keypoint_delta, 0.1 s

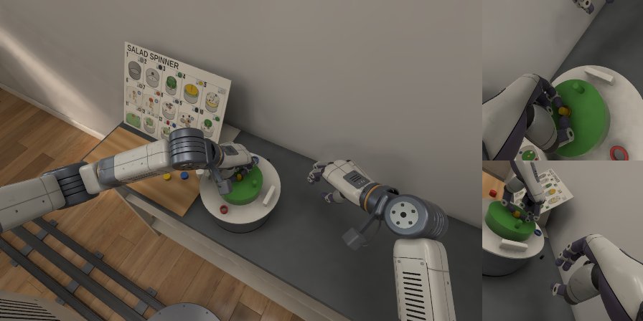R 177 555 289, -18 94 30, -48 -35 81, 27, tips 15 26 124, 24 68 126, 6 68 125, -9 40 66, -21 39 60. L -21 603 347, 0 100 0, -81 0 -58, 8, tips 18 -30 106, 18 -61 108, 6 -45 64, -10 -42 58, -21 -41 52. Base. Camera 753, -2 83 55, 100 2 0

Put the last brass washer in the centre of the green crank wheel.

R500500500498498504502502496t500499500i500500500m500500500r500500500l500500500 L500501500504500503496500498t500499500i500501500m500500500r500501500l500500500 B500500500
